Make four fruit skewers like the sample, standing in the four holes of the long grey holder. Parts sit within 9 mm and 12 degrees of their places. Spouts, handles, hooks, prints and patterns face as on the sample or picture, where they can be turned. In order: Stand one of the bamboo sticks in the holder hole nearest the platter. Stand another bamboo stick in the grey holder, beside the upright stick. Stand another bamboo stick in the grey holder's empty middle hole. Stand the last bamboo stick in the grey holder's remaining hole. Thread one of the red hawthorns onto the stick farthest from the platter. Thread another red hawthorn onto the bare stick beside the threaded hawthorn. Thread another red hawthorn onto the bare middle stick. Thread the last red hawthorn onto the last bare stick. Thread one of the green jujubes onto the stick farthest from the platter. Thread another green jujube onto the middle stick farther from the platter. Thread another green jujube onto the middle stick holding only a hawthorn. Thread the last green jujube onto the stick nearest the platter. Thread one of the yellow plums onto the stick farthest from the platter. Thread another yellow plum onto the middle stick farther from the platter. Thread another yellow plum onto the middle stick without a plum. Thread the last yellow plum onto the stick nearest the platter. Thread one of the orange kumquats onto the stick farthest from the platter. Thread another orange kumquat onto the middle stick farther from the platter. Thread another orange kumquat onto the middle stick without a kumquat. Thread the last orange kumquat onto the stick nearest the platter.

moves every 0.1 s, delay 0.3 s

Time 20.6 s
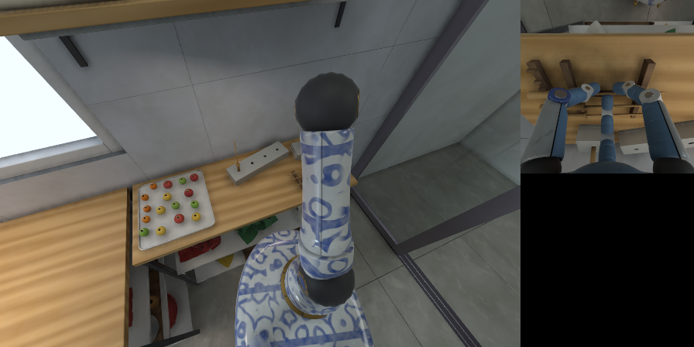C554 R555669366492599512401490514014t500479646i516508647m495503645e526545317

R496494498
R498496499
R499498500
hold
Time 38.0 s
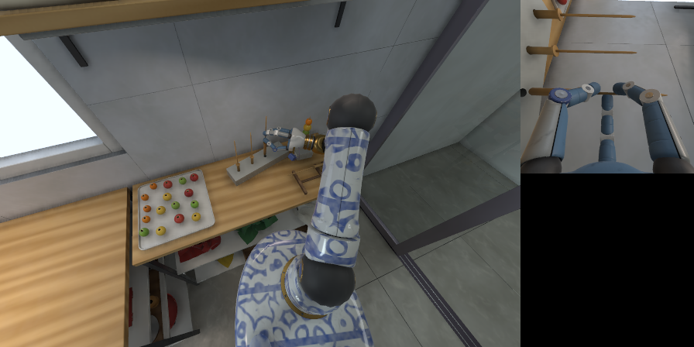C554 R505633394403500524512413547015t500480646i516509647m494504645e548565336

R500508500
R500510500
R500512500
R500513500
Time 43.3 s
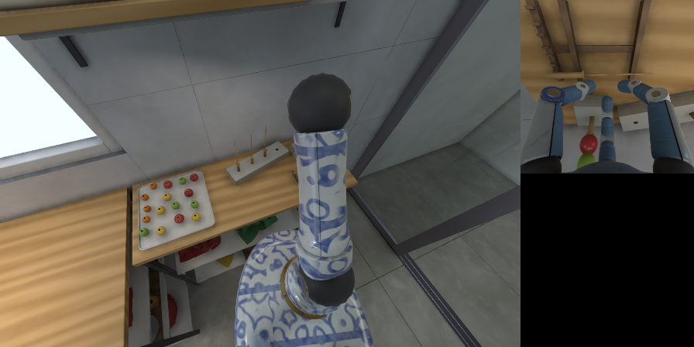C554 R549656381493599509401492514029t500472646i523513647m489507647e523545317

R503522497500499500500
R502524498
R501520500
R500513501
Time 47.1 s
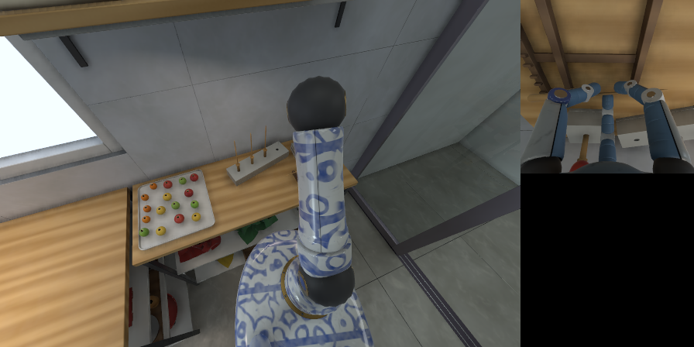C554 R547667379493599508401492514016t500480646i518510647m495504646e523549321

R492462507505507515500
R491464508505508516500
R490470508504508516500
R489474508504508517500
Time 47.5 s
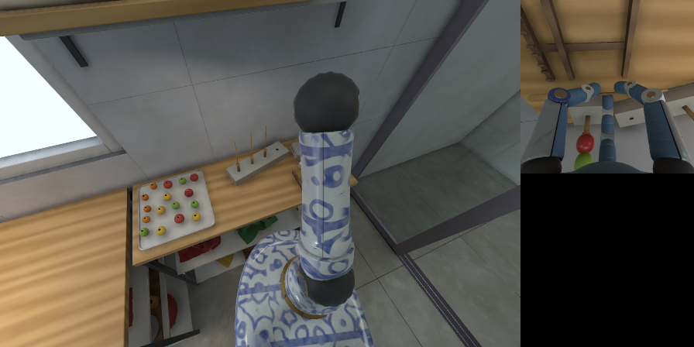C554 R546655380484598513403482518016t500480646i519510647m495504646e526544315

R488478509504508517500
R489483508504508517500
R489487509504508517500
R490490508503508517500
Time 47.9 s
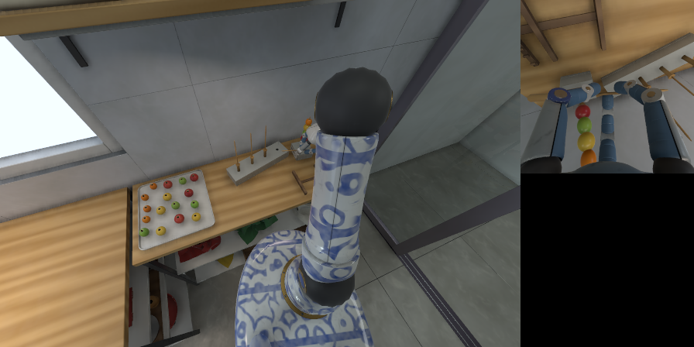C554 R541641384463590522413458527016t500480646i519510647m495504646e532540309

R490493508502508517500
R491495507503508517500
R491497507503508517500
R492498507502509516500
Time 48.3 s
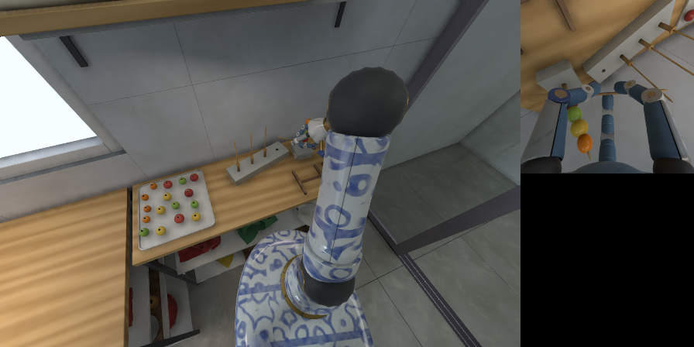C554 R535634388446578532430437535016t500480646i519510647m495504646e536540309

R492499507502509517500
R492500507502508517500e505508511
R492500507503508517500e504509512
R493501507503508517500
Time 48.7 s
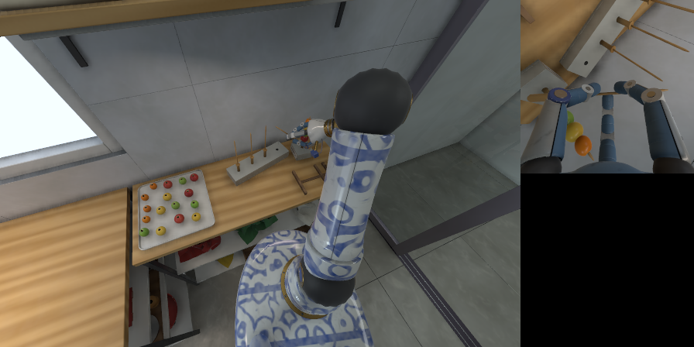C554 R531632392433561542453421540016t500480646i519510647m495504646e539541312

R493501506502508516500
R493501507502509516500
R492501507503509517500
R493502507503508517500
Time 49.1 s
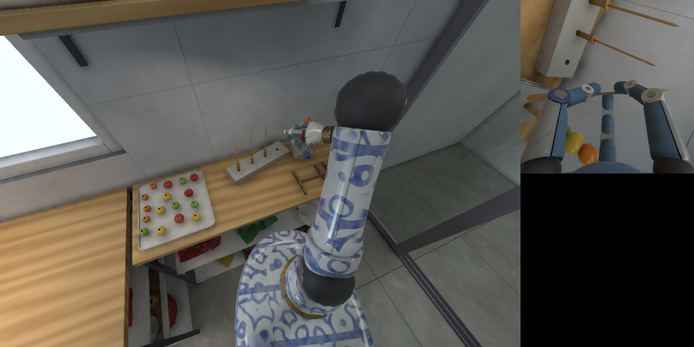C554 R527631395426542553480411542016t500480646i519510647m495504646e542545317

R493503507502508516500
R492502507502508516500
R491502508503508516500
R492502508503508515500
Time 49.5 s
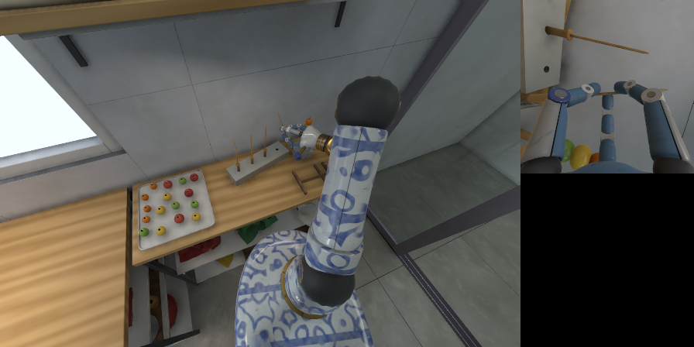C554 R524631399426521563508409540016t500480646i519510647m495504646e544549322

R494502506502506511500
R496501504501504508500
R498500502
hold
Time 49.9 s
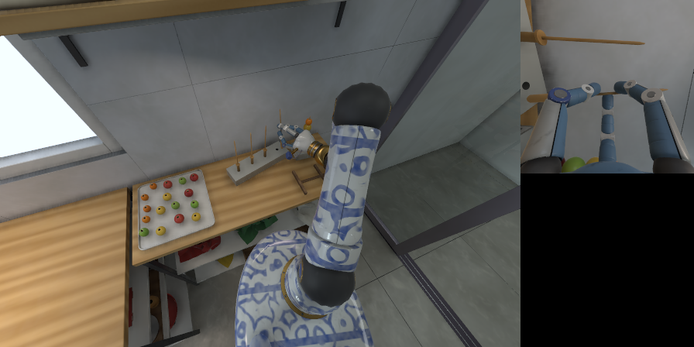C554 R520632402431502573534412534016t500480646i519510647m495504646e546556328

R500500500
hold
R500501500
R499504499501500502500
R499506499501500503500
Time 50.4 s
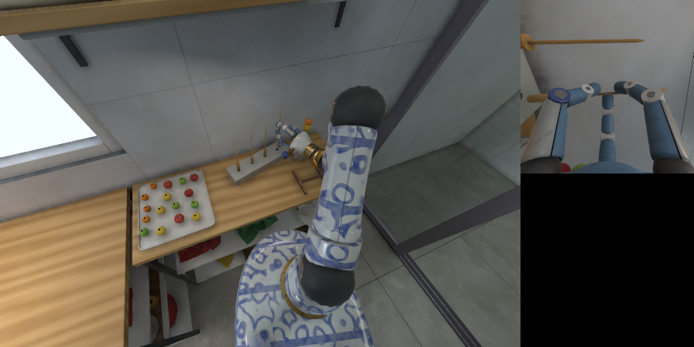C554 R519632404434497575541415532016t500480646i519510647m495504646e546558330

R500505500
R500502500500500501500
hold
hold
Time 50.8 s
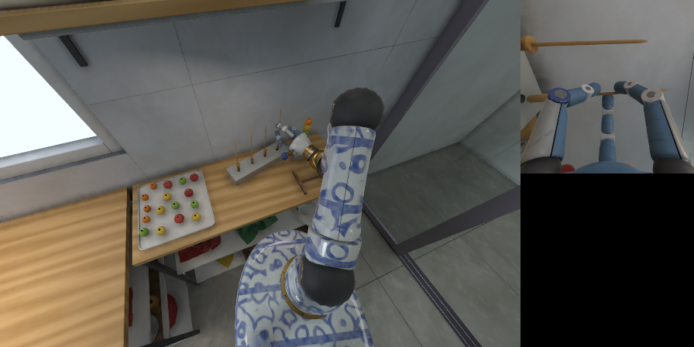C554 R519634403434495575543416532016t500480646i519510647m495504646e547560332

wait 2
R500502500
R500504500
R500506500
R500508500
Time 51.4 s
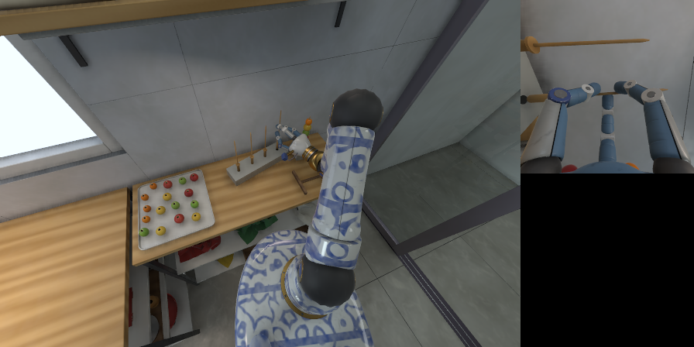C554 R519634403434494575544416532016t500480646i519510647m495504646e547560332

R500511500
R500512500
R500513499
R500512499
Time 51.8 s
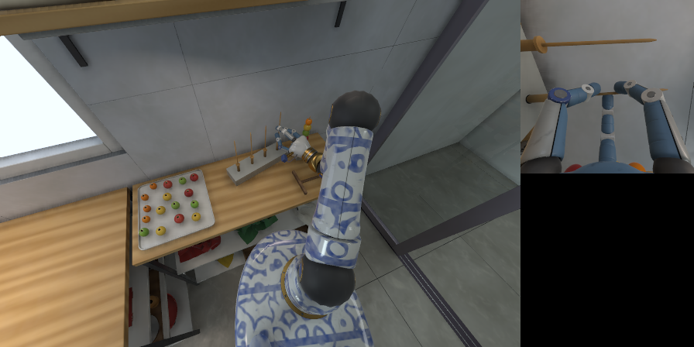C554 R519637403434494575544416532016t500480646i519510647m495504646e548563334

R500509500
R500506500
hold
hold
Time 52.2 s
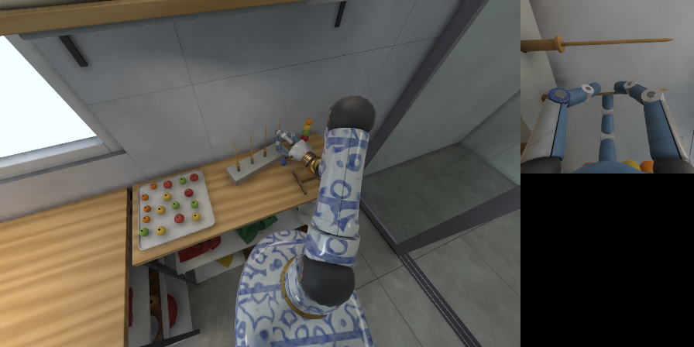C554 R519642403434494575544416532016t500480646i519509647m495504646e548567337

hold
hold
Rt500495500i504502500m497502500
Rt500496499i503502500
Rt500496499i503502499m497502500
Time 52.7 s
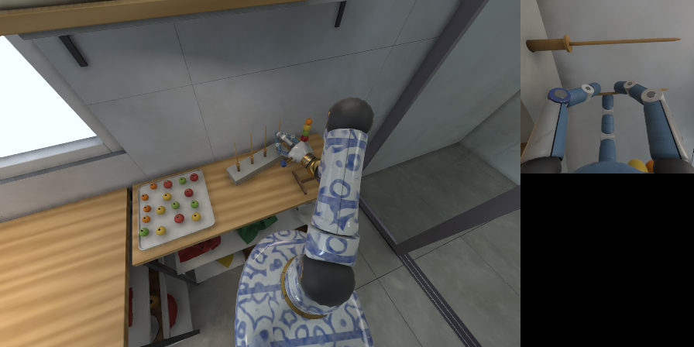C554 R519644403434494575544416532016t500480646i519509647m495504646e549569338

Rt500495500i502502500m497502500
Rt500496501m496501500
hold
Rt500499501m498500501
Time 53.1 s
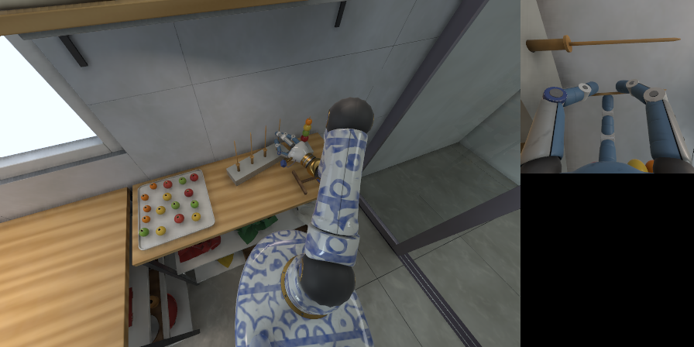C554 R519644403434494575544416532022t500476645i521511647m492506646e549568338

Ri500501500
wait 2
R506500493t500498500i503502500m486508500
R512501485t500493500i508505500m481511500
R519501477496498498500i507504500
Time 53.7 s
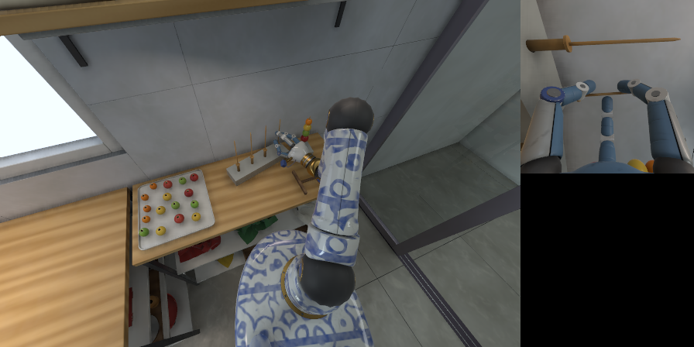C554 R519644403434494575544416532029t500472646i522513647m488507647e549568338

R521499472492496495500
R516497473489494492500i502501500
R509496479487493490500
R503495482486492490500
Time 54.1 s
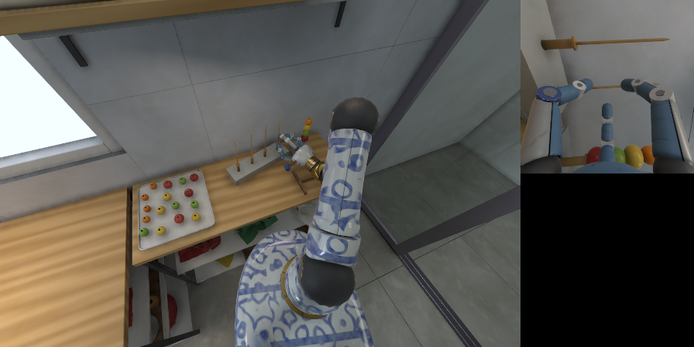C554 R524644397434497575543416534049t500466646i528516647m473516647e551567336

R499494483486492490500
R496493484486493490500
R492492485486493490500
R488492485486493490500
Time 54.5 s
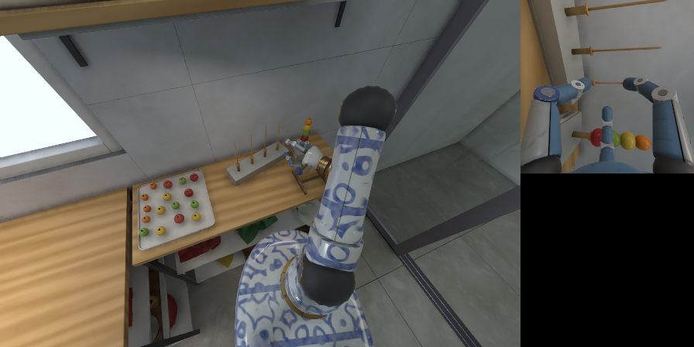C554 R528643387428519566527419552054t500465646i530517647m470518647e549555327

R485492485486493489500
R482492484486493489500
R478491483486493489500
R473490483487493489500
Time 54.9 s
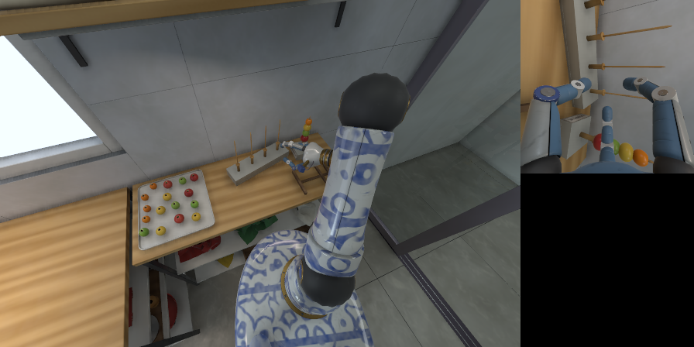C554 R525641380426542552509429570054t500465646i530517647m470518647e543544316

R468490482487494489500
R463490482488495489500
R460491483489495489500
R458492484490496490500
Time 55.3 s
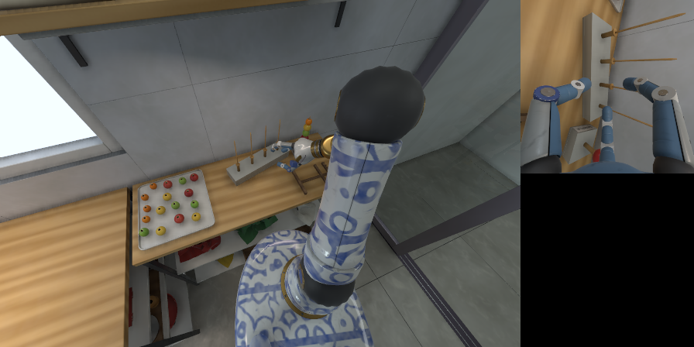C554 R516638372430563535491444583054t500465646i530517647m470518647e536536303

R456493486492498491500
R454494487494499491500
R453495488495500491500
R452497490496501492500
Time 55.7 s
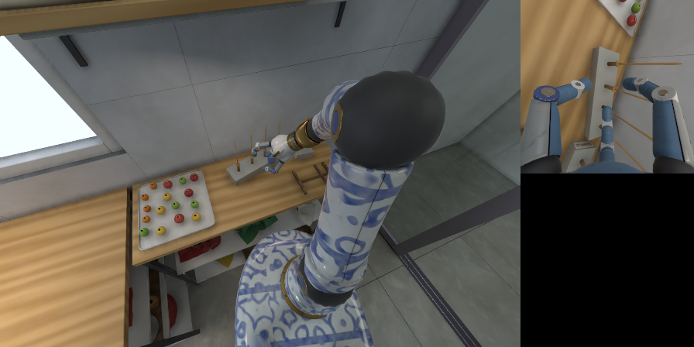C554 R499634364440578519477461589054t500465646i530517647m470518647e531532290

R453499493498501492500
R453501495500502492500
R453503497501503492500e477503503
R455505499502504493500e473505504
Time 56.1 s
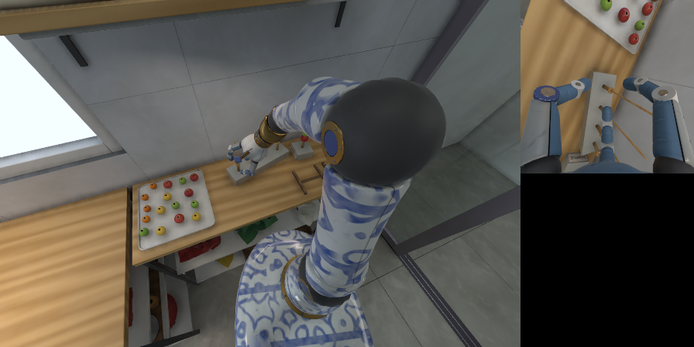C554 R479633358452587513472471592054t500465646i530517647m470518647e527531286

R455507502504504493500e469508504
R455510505505505492500
R454514507506506491500
R455521511507506490500
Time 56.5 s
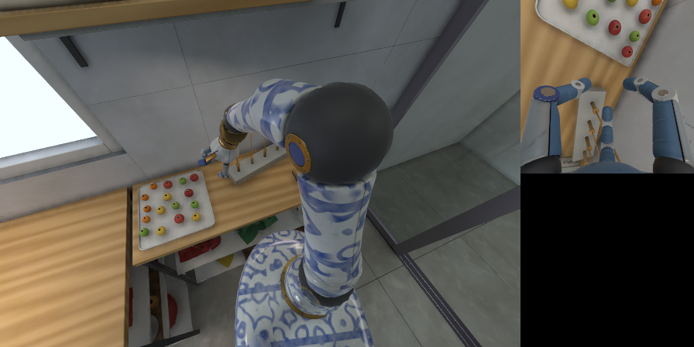C554 R459634357463592515472473592054t500465646i530517647m470518647e517533287

R457527515508507490500
R464533516507507491500
R473536515506505492500
R486532510504503495500
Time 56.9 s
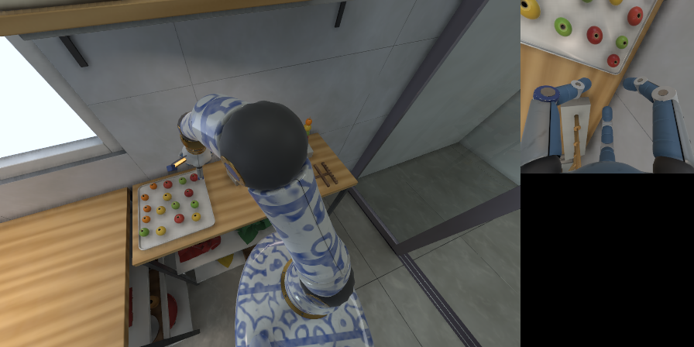C554 R440641360478594525474470592054t500465646i530517647m470518647e498540289

R495525505
R501513502501501500500
hold
hold
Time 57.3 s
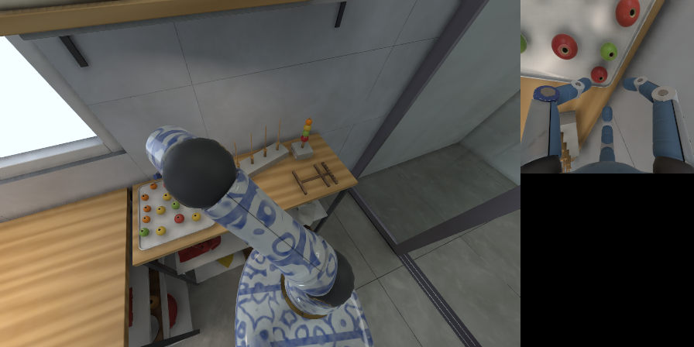C554 R428655365491594534477465591054t500465646i530517647m470518647e479554290

hold
hold
hold
R501507500t500504500i495497500m505497500
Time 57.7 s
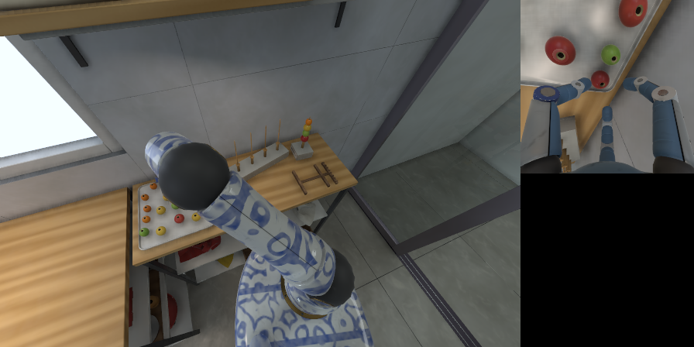C554 R428659366492593535478464591054t500465646i530517647m470518647e477556291

R501514500
R501517500t500504500m505497500
R501516500t500504501i495497500m505497500
R501512499t500504500i495497500m505497500
R500508499t500505500i495497500m505497500
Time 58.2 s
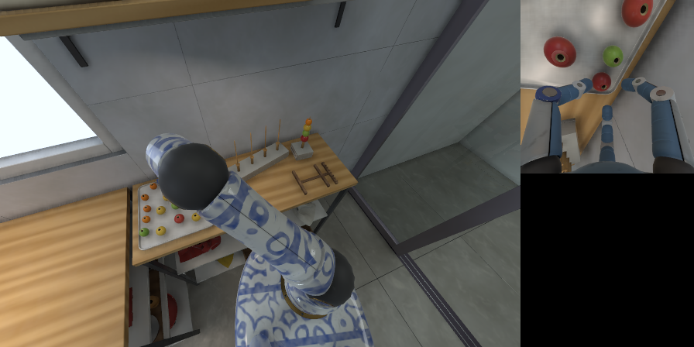C554 R428662366491593535478464591047t500468646i527516647m473516647e476557292

Rt500505500i495497500m505497500
R500501500t500505500i495497500m505497500
Rt500505500i498499500m502499500
Rt500502499i496498498m504498498
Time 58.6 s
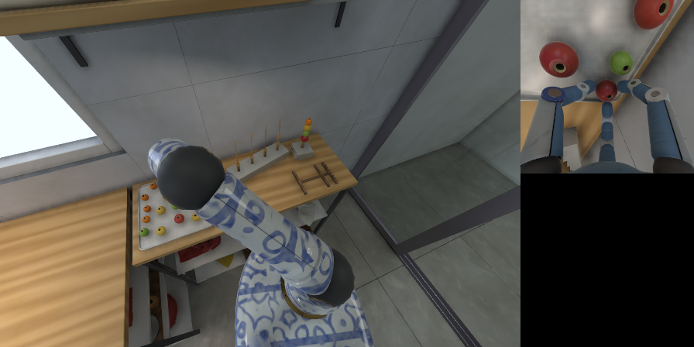C554 R428667366492593535478464591035t500473647i522512647m478512647e474560293

R500500500t500505498i492495496m509495496
Rt500507496i489493494m511493494
R500498500t500507497i490494495
R500491500m510495495
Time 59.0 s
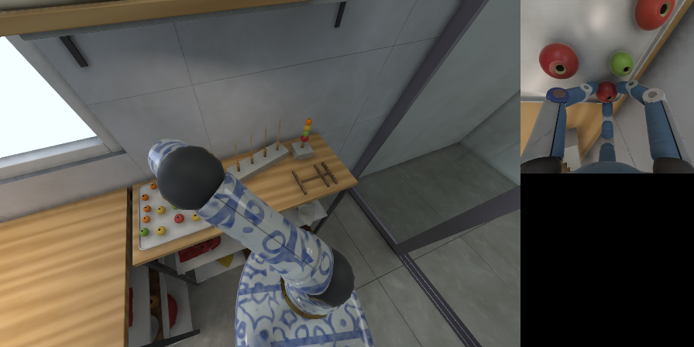C554 R428667366491593535478464591030t500476647i519512647m481511647e474560293

R501482501m509495496
R508471505
R515463510
R523460515
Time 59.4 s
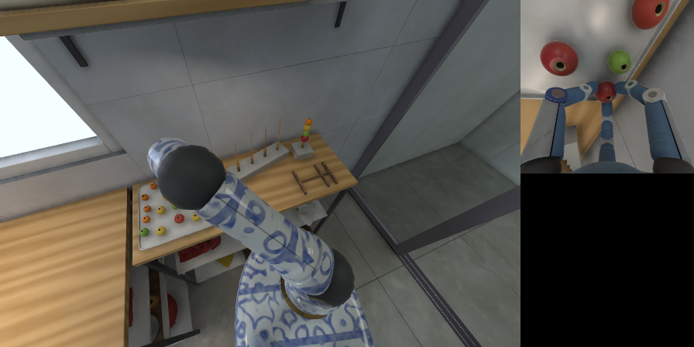C554 R428665366491593535478464591028t500477646i519510646m482510646e475559292

R529461519
R534462521499500500500
R535465521
R536467521
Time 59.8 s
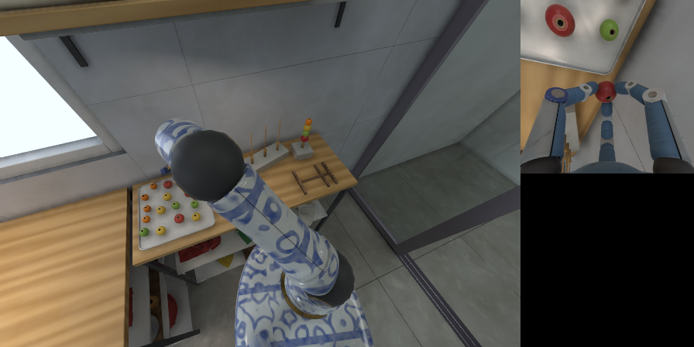C554 R436649371491593535478464591028t500477646i519510646m482510646e483551292

R537467521
R538468521
R539470521
R541473520e517494503
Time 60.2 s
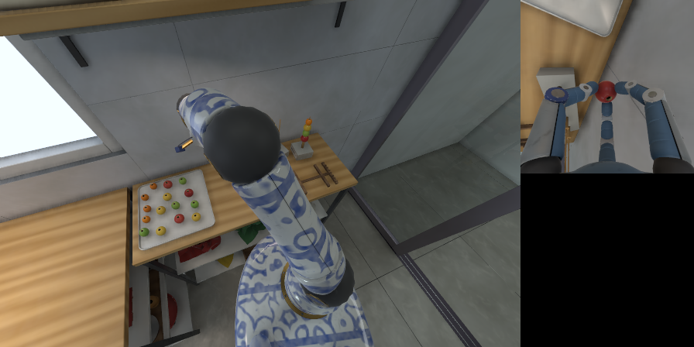C554 R451634380491594534478465591028t500477646i519510646m482510646e494544294

R543475518499500499500e516494502
R545477517
R547480516500500500500
R549485514501499500500
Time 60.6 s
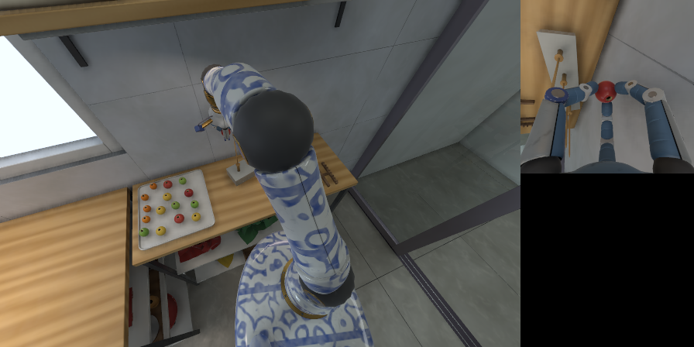C554 R468621389491594534478465591028t500477646i519510646m482510646e504540296

R550488513
R551492512501499499500
R551494512501498500500
R549496511
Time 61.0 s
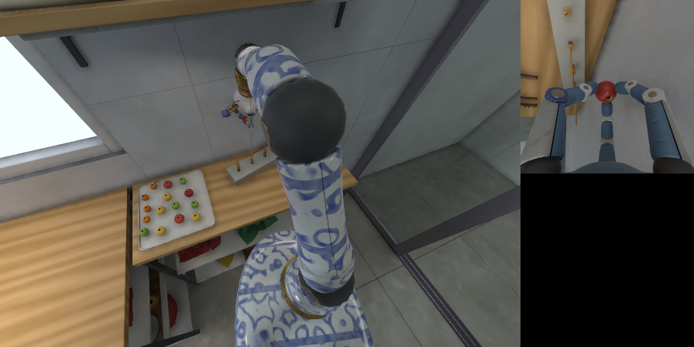C554 R489613397490594534476465591028t500477646i519510646m482510646e512537297

R546498510500499499500
R534499508500499499500
R524499506
R512499503
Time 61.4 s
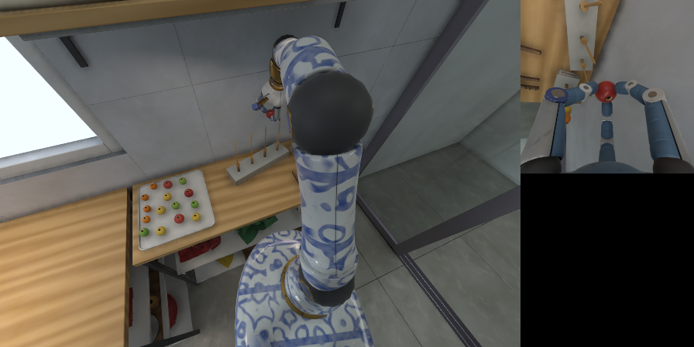C554 R510611402490593534475464590028t500477646i519510646m482510646e520536299

hold
hold
hold
hold
